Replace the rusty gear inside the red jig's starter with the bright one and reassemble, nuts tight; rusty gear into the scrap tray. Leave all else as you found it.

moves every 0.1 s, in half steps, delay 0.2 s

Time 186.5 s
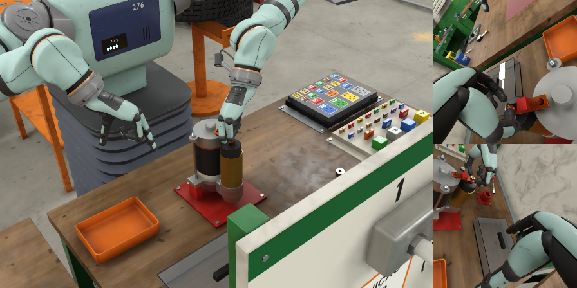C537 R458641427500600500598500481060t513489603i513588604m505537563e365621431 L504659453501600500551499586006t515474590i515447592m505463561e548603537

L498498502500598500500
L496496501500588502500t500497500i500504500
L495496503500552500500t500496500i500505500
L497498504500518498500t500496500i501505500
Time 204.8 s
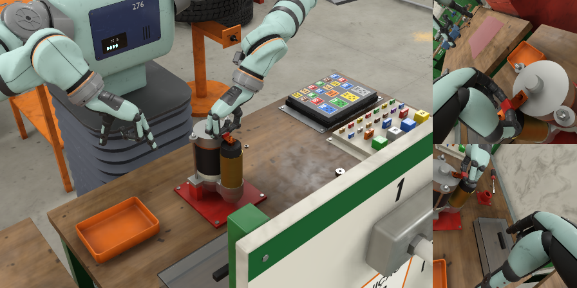C537 R458641427500600500598500481060t513489603i513588604m505537563e365621431 L501660457501600500578499563007t515476591i515448592m506463562e548603536

Lt501495498i501505497
hold
Lt501495499i501506498m500500497
hold
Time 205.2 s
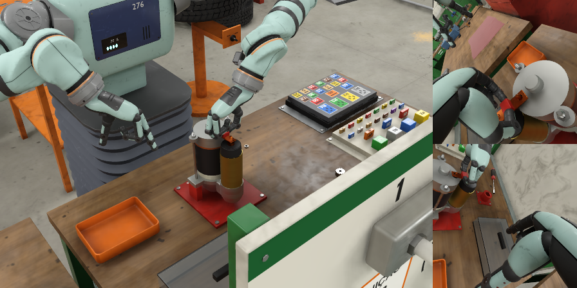C537 R458641427500600500598500481060t513489603i513588604m505537563e365621431 L501660457501600500578499563006t515475590i515449591m506463559e548603536

Lm500500497
Li501507497m500500497
hold
L502494502
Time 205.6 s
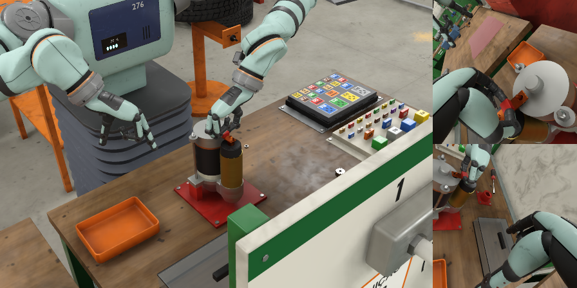C537 R458641427500600500598500481060t513489603i513588604m505537563e365621431 L501660457501600500578499563006t515475590i515449592m506463556e548603536

L502490502m500499498
L501480504
L504474503
L517472497500494500500
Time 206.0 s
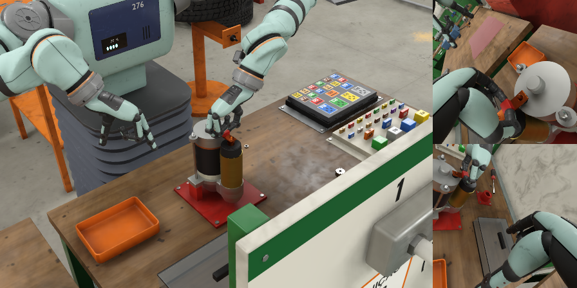C537 R458641427500600500598500481060t513489603i513588604m505537563e365621431 L501658457500600500578499563006t515475590i515449592m506463553e548602537

L535472488500486502500
L559480479498478502500
L577494470498472500500e502500502
L577514470500472500500e499506496
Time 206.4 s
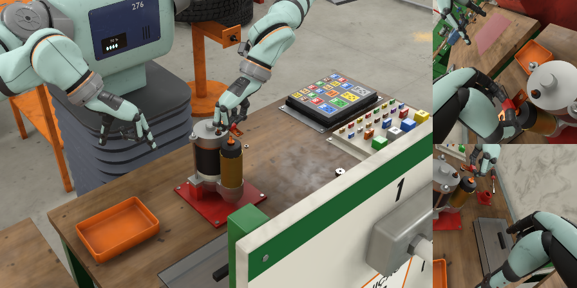C537 R458641427500600500598500481060t513489603i513588604m505537563e365621431 L508653454500600500571500570006t515475590i515449592m506462553e549601538

L566536472500474498500
L546562480498480498500
L530588490498488500500
L522600494498492500500
